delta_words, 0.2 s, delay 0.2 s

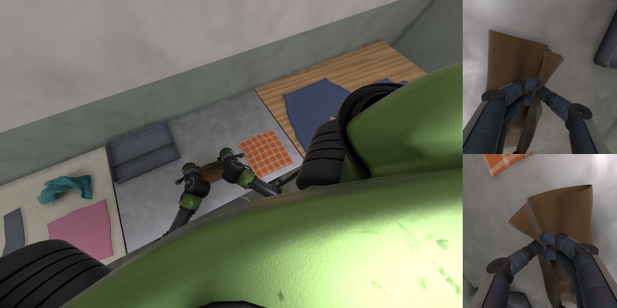R -34 787 296, -11 96 26, 23 28 -93, 0, tips 0 -3 145, 12 10 146, -12 10 146. L -194 786 224, -12 96 26, -55 -28 79, 0, tips 0 2 145, 12 -9 146, -12 -10 146. Base. Head -24 67. Camera 861, 0 92 38, 100 0 0

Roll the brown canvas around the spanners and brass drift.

R right 33 down 15 near 70 tipaway 9 tipleft 4t500522487i500483493m500483493 L right 30 down 15 near 70 tipaway 9 tipleft 4t500479487i500518492m500517492 B500500500 E501499
